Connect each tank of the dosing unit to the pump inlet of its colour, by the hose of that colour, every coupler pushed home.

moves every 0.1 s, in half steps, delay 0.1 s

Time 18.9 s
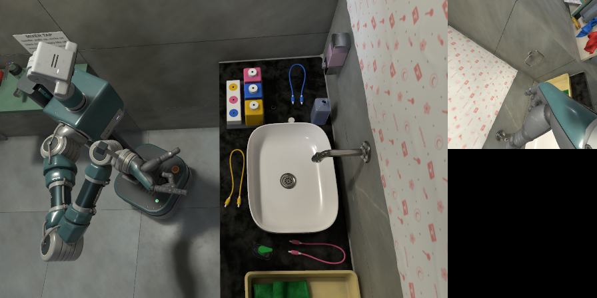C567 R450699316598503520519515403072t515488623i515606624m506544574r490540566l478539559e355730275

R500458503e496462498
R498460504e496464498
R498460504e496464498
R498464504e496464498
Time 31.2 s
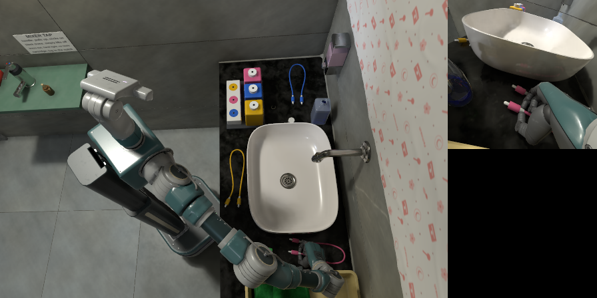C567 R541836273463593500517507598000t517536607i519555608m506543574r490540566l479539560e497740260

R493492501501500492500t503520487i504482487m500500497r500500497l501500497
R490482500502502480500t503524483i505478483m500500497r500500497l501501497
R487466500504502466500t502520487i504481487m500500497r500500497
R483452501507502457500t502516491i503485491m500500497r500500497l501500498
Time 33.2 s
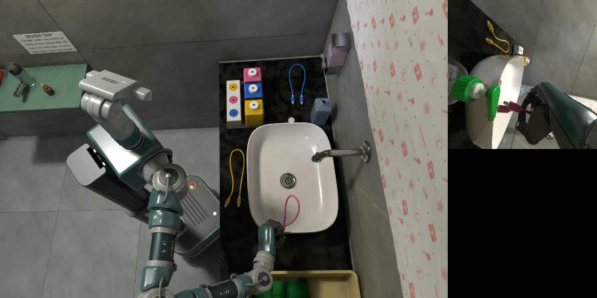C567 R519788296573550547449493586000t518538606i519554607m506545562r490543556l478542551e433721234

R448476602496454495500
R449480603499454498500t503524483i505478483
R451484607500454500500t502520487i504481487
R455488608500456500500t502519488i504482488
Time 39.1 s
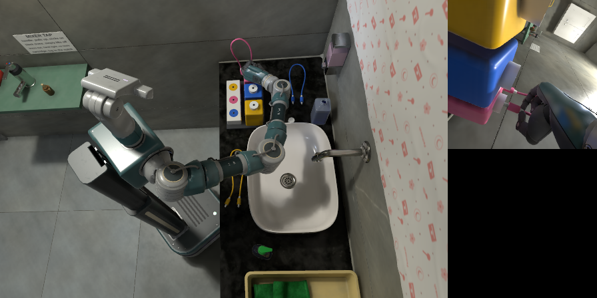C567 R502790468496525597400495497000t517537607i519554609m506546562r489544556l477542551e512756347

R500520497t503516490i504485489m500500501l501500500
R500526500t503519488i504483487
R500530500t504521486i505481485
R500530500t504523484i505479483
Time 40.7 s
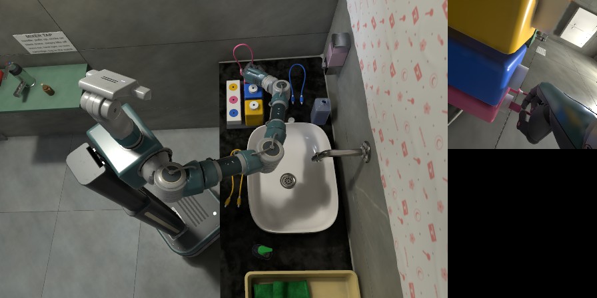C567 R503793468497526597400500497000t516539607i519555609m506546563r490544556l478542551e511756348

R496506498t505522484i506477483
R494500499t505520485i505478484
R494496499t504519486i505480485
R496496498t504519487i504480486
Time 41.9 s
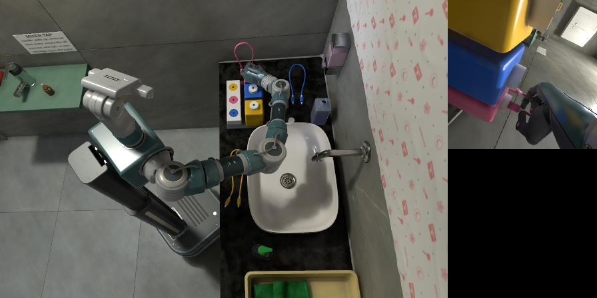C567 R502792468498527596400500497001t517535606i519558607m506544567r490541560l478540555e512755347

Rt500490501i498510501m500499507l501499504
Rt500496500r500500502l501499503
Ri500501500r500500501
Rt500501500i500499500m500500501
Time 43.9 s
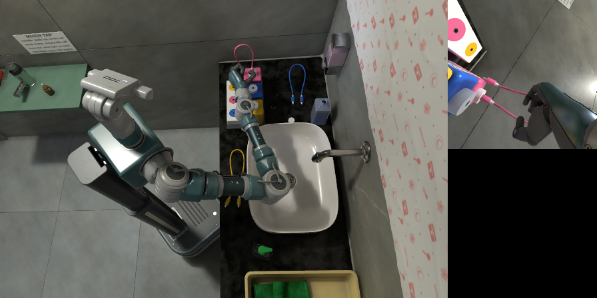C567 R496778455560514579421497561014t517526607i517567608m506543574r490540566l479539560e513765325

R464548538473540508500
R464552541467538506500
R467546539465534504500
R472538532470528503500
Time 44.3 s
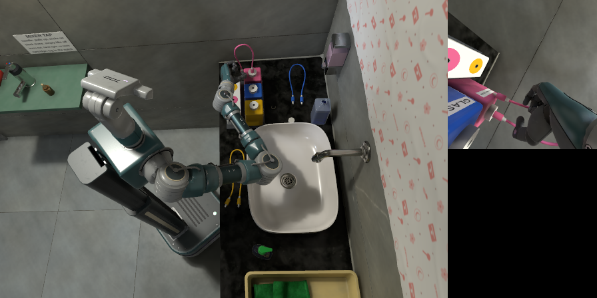C567 R489789462577532555440509579014t517526607i517567608m506543574r490540566l479539560e507767346

R479530522477522503500
R484518515483514501500
R491508507490508500500
hold
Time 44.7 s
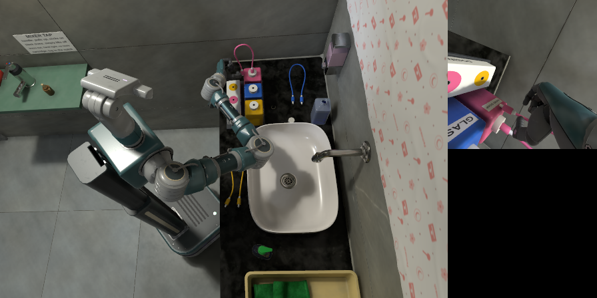C567 R486794465582539541449519584014t517526607i517567608m506543574r490540566l479539560e502767357

hold
hold
R508506504515498493500t500501499i500499499
R519512508529496488500t500506498i501494498m500500498r500501498l500500498
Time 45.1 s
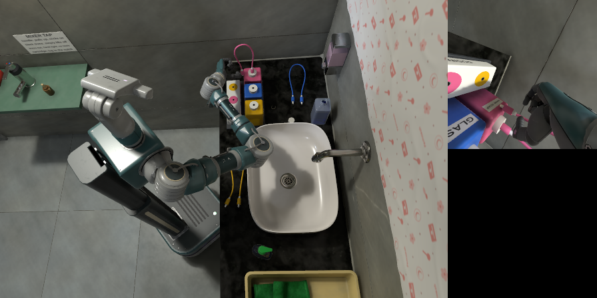C567 R487794466583537543449516584013t517527606i517567607m506543574r490540566l479539560e502768356

R525516509529496488500t500501500i500498500m500501500r500501500l500500499
R524512512520496490500t501506498i501494498m500500498r500500499l500500498
R519508511511498494500t500498501i499502501m500500501r500500501l500500501
R512504509t500498501i500502501
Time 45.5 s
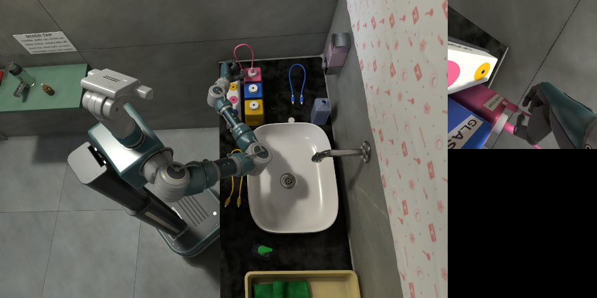C567 R492796468584524549448507585006t518531605i518562606m507543573r490540565l478539558e501774351

R506500505r500500501
hold
hold
hold
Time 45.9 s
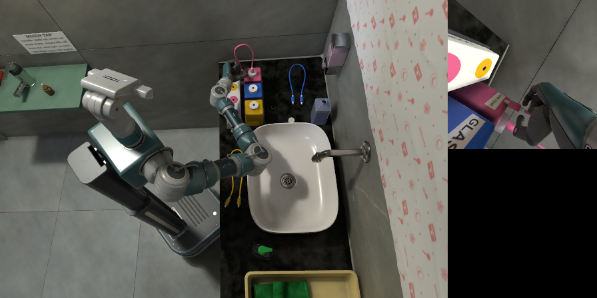C567 R494796469584524549448507585011t517529606i518565607m506543574r490540566l478539560e501774351

R496500501t500503500i500498500
R494500502t500505500i500495500
hold
Rt500503500i500495500
Ri500495500
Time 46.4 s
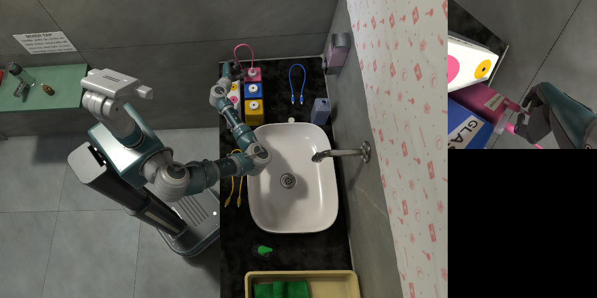C567 R493796469584524549448507585003t517533606i518560608m507543574r490540566l478539560e501774351

Rt500501500i500495500
Rt500502500i501495500
Rt500503500i501495500
Rt500499500i500499500
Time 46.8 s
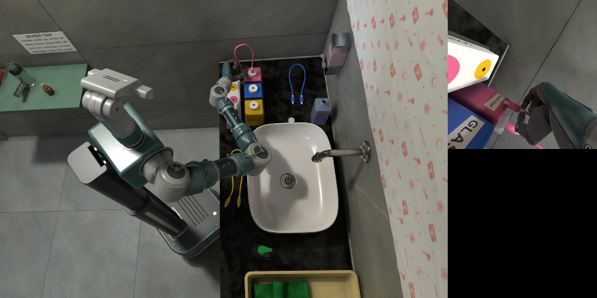C567 R493796469584524549448507585000t517535607i519555608m507543574r490540566l478539560e501774351

Rt501506496i501494496m500500499r500500499l501500499
R497498500t501513493i502488492m500500497r500500497l501500497
R494486495500498500500t502517491i503485490e509486498
R489474486501494502500m500500497r500500497l501500497
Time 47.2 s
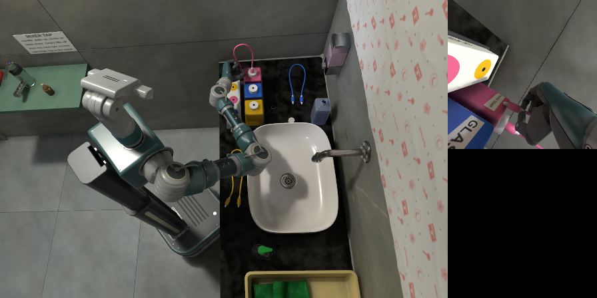C567 R493796468583524550447507585000t518537606i520554607m507543572r490540563l479539557e501773351

R477482464504488505500m500500497r500500497l501501497
R466502443504484505500m500500497
R460522430502480506500t502515491m500500497r500500497l500500498
R462536428501480507500i503485490m500500497l500500498
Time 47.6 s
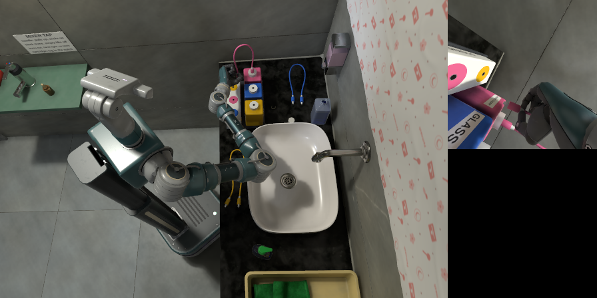C567 R487795458576526559438503579000t518537606i519554607m507544568r490540560l479540554e505774340

R470544435498482507500m500500497r500501497l500500498
R476540450497484505500e510504444
R485532468498486504500i503485491m500501497l500501499e508500461
R491526482500490503500r500501499l500501499e503500475
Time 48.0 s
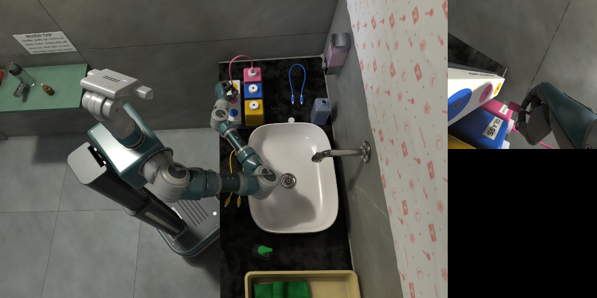C567 R482803448568530567429501571000t518537606i519554607m507544564r490541557l479540552e507776328

R495516491e500500487
Re499500496
Ri503485490r499501499l500501499
hold
hold
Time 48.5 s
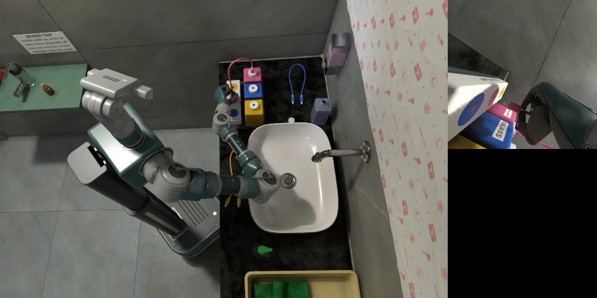C567 R481805447566531569428501569000t518537606i519553608m507545563r490543556l478542551e506776327

hold
R497508505
R497516510
R499520508
R499520506
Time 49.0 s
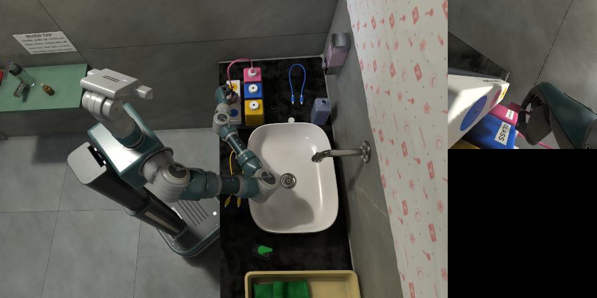C567 R481808448566530569428501569000t518537606i519553608m507545563r490543556l478542551e505778327

R498518504
R497510502
R497506500
R497502500
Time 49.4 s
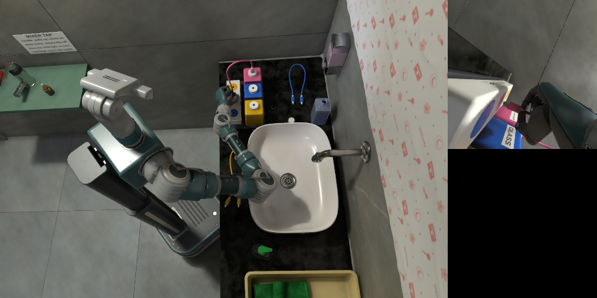C567 R482811448566530569428500569000t518537606i519553608m507545563r490543556l478542551e504779327

hold
hold
R496502501
R496504501
R496508501
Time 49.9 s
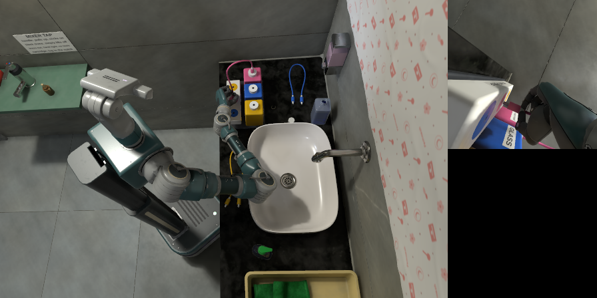C567 R481811448566531569428501569000t518537606i519553608m507545563r490543556l478542551e504780327

R497510500
R498508497
R498504494
R497504492497500500500
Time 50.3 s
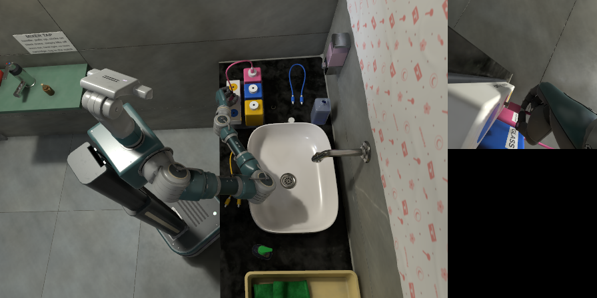C567 R481813448566530569428501569000t518537606i519554608m507545563r490543556l478542551e503781327

R495504491
R497504492
hold
hold
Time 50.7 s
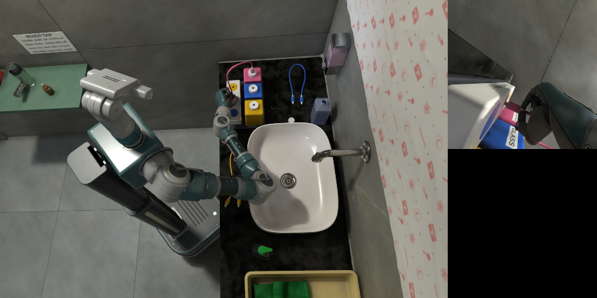C567 R481813447566531569428501569000t518537606i519554608m507545563r490543556l478542551e504780326

hold
R502514499
R503524495
R503532495
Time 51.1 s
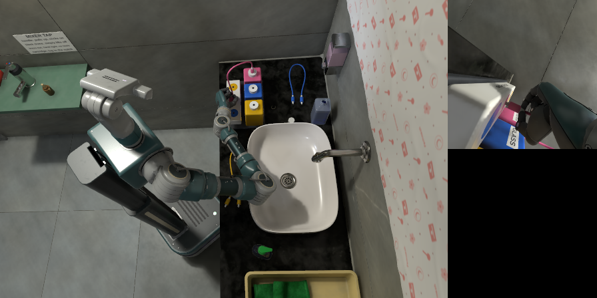C567 R481814447566531569428501569000t518537606i519554608m507545563r490543556l478542551e503781326

R503534495
R503538495
R502540493
hold
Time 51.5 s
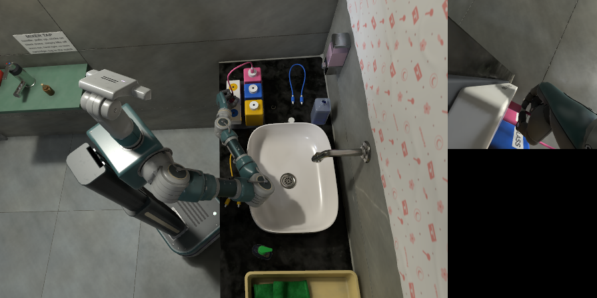C567 R481815447566530569427500569000t517537605i519554607m507545563r490543556l478542551e502783325

hold
hold
R500520497
R497508500
R498502501
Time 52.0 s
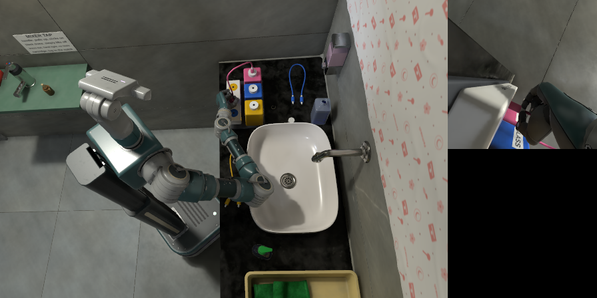C567 R481815447566531569428501569000t517537605i519554607m507545563r490543556l478542551e502782325

R497496502
hold
hold
hold
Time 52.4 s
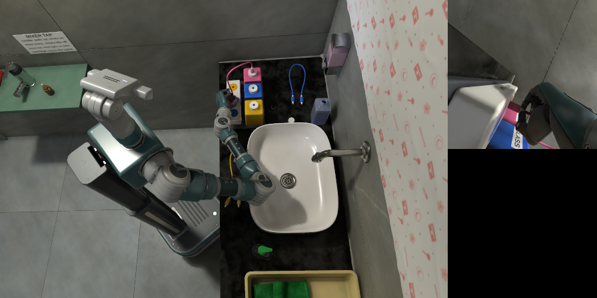C567 R481815447566531568428501569000t517537606i519554607m507545563r490543556l478542551e502782326

Rt502513493i503487492m500500501l500500501
Rt501504498i501497497m500499505r500499502l500500503
Rt500493500i499509500m500499508r500498507l501498506
Rt500489502i498514500m500499509r500498508l501498507
Rt500489502i498514500m499500506r500499506
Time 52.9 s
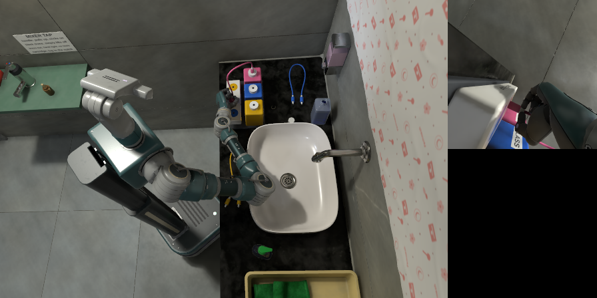C567 R481815447566531568428501569006t517531606i518562607m507543571r490540562l478540557e502782326

Rt500495500i499507500r500499503l501499503
Ri500501500r500500502l500500501
Rm500500501l500500501
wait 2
R490494490
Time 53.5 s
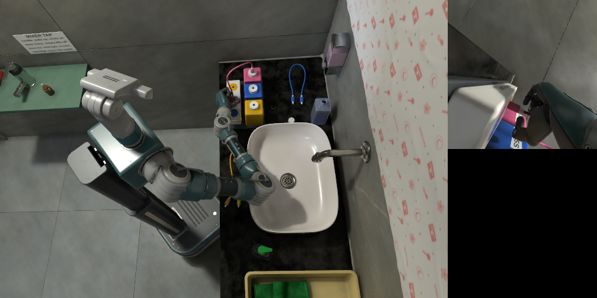C567 R481815447566531568428501569014t517526606i517568607m506543574r490540566l478539560e502782326

R475486474498500501500
R476470456495508506500
R498448438493522511500e520476474
R531432433494534515500
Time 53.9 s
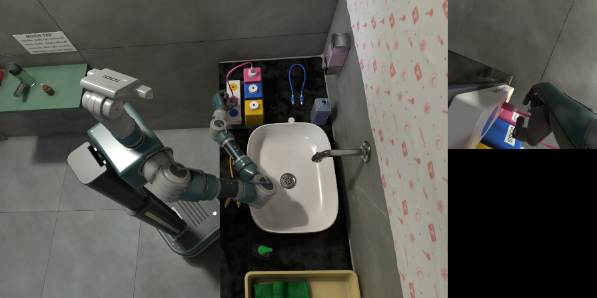C567 R479809438569536563433500574014t517526606i517568607m506543574r490540566l478539560e505779322

R561426435495544519500
R584430442498552520500
R596438448499554518500e516474475
R603448447501554517500e516472475
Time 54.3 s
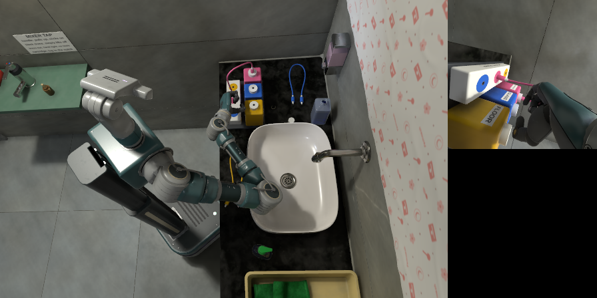C567 R495795425580547536462495592014t517526606i517568607m506543574r490540566l478539560e508774315

R608454446502554516500e515472473
R607456442504552515500e513472472
R603456437505552513500
R600454432505552513500
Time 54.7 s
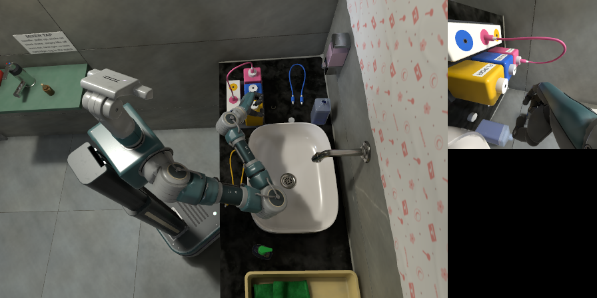C567 R518786411582557507499489599014t517526606i517568607m506543574r490540566l478539560e511768309

R597454429505552513500
R596454428507552512500
R595454426506552511500e510468477
R593454425506552511500e510466477
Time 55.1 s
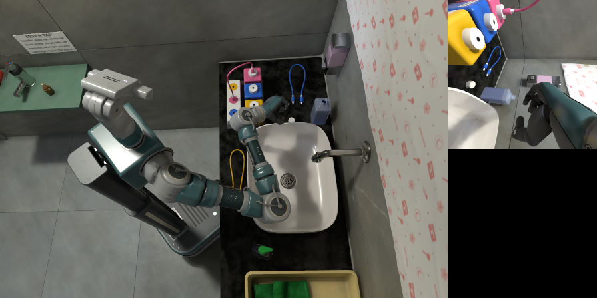C567 R539777395574565480537487592014t517526606i517568607m506543574r490540566l478539560e513762303

R594452422509552511500e508468481
R586456425509550511500e506474485
R575460434506544508500e507478492
R557470450505534506500e506480498
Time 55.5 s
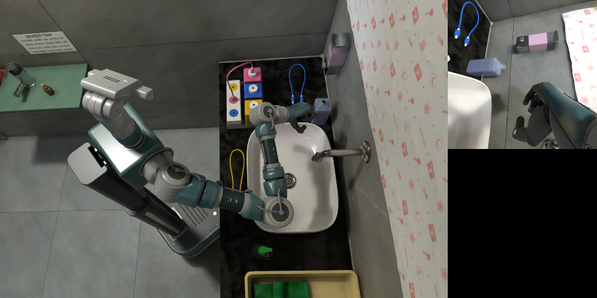C567 R557768378557572460568486572014t517526606i517568607m506543574r490540566l478539560e515756300

R539478465504524505500e503488498
R521484478502514503500
R507492492
hold
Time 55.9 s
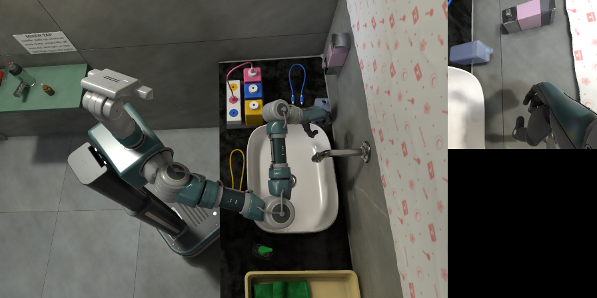C567 R562765373550574455576487564014t517526606i517568607m506543574r490540566l478539560e515755300

R497500502499500498500
hold
hold
R497498500 B501503501
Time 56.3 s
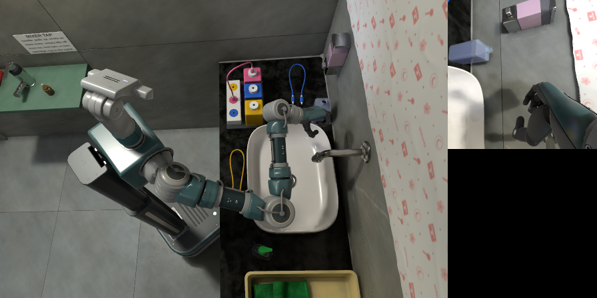C567 R563765373550574455576487563014t517526606i517568607m506543574r490540566l478539560e515755300

B506511504
B512522508
B519534513
B523544517
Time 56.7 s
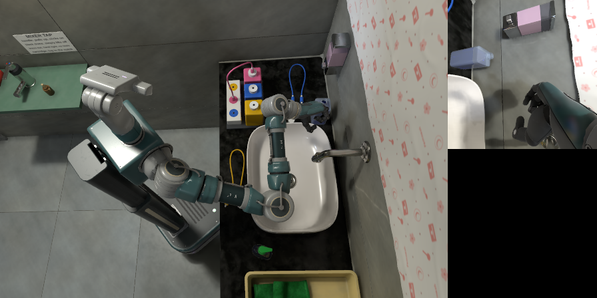C567 R560765385551574456575487565014t517526606i517568607m506543574r490540566l478539560e514755312

B527552519
B529556521
B531558521
B530557521
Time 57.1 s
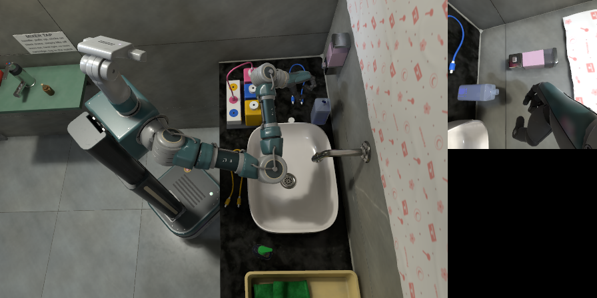C567 R552765420554574459571487569014t517526606i517568607m506543574r490540566l478539560e510755344

B528553520
B524547518
B520538515
B515528511
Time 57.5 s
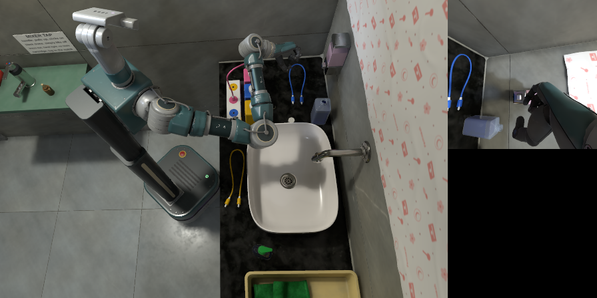C567 R543765451556574462567487573014t517526606i517568607m506543574r490540566l478539560e505755372

B509517507
hold
hold
hold
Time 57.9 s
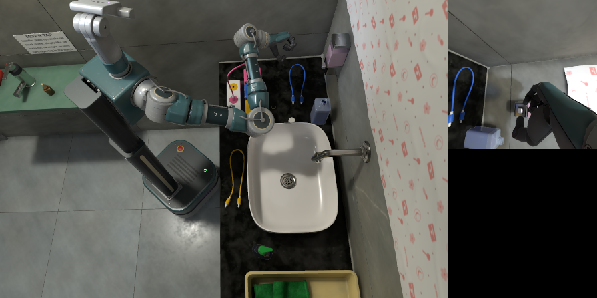C567 R540765458556574463566487574014t517526606i517568607m506543574r490540566l478539560e504755378

hold
hold
hold
hold
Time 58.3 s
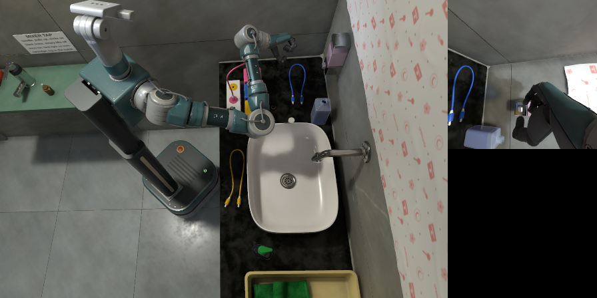C567 R540765457556574463566487574014t517526606i517568607m506543574r490540566l478539560e504755378

hold
R506518498502506503500
R519540498505514506500
R532564498507526509500
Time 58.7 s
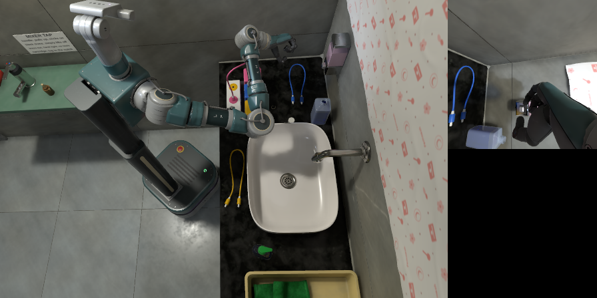C567 R542768457554575462568487572014t517526606i517568607m506543574r490540566l478539560e504755378

R538582496510534510500
R540596496511540511500
R542602492510546513500
R541604491508550514500e484534548
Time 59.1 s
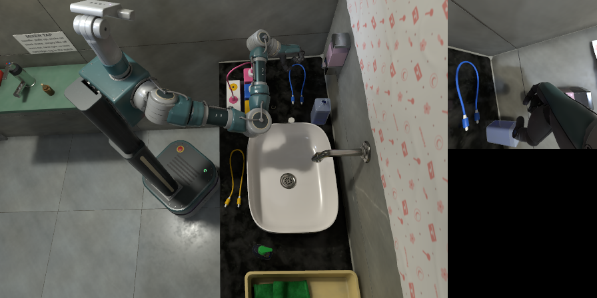C567 R551789455534583455588490547014t517526606i517568607m506543574r490540566l478539560e501764385

R537604492507552512500e483528554
R530600489506552511500
R521594488503550508500
R513584487501544507500
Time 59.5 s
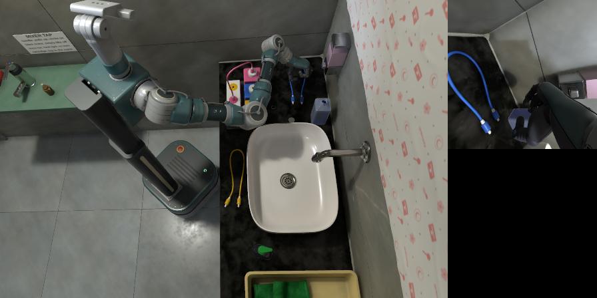C567 R557811453508586450599497511014t517526606i517568607m506543574r490540566l478539560e497770397

R506570488499538506500
R500552490500526503500
R497538492498514501500
R496520495
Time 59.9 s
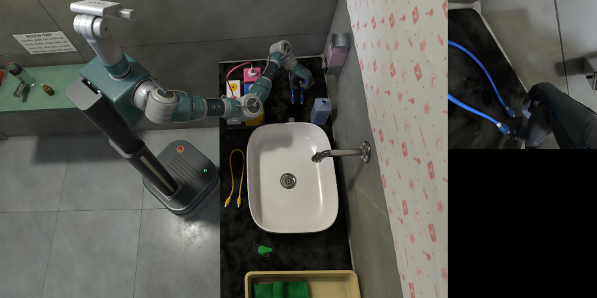C567 R557823451495586449600500490014t517526606i517568607m506543574r490540566l478539560e493772405

hold
hold
hold
hold
R505516496t500502500i500498500
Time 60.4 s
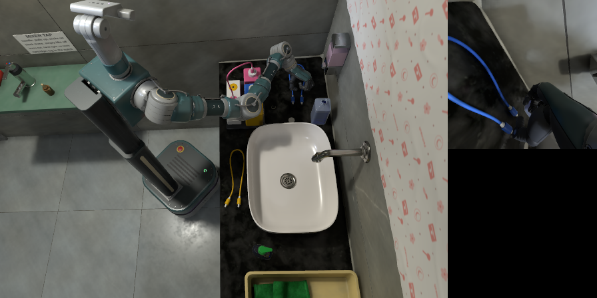C567 R557824451495586449600500490014t517526606i517568607m506543574r490540566l478539560e493773405

R511534494t500503499i500497499m500500499r500500499l501500499
R510546490500498500500t500501500i500498500m500501500r501500500l501500500
R505544491t500504499i501496499m500500499r500500499l500500499
R501536492t501509497i502491496m500500497r500500497l500500497
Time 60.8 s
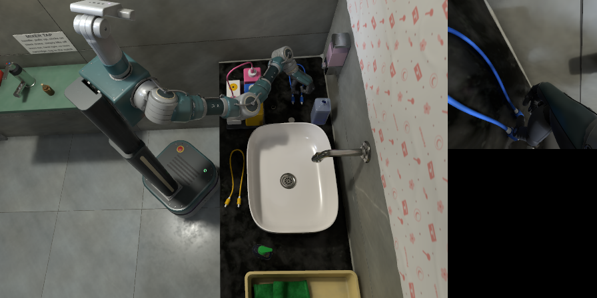C567 R559832449495586449600500491011t518528606i517566607m506544574r490540566l479539559e492774407

R498524497t500501500i500499500m500500501r499500500l500499500
R496512498t500497502i499504502r500500502l500500501
Rt500494503r500500502
Rt499496502
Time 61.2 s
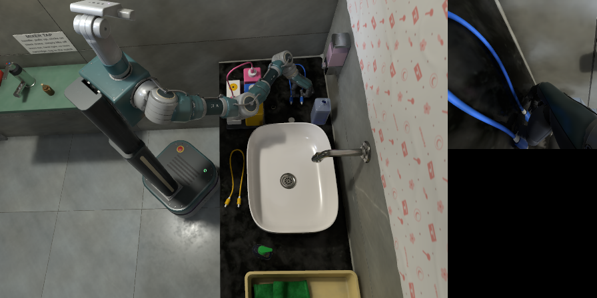C567 R560836449495586449600500491009t518530606i518564607m506543574r490540566l478539559e491775408

hold
Rt500500501i500499501
R499500498t500504500i500496501
hold
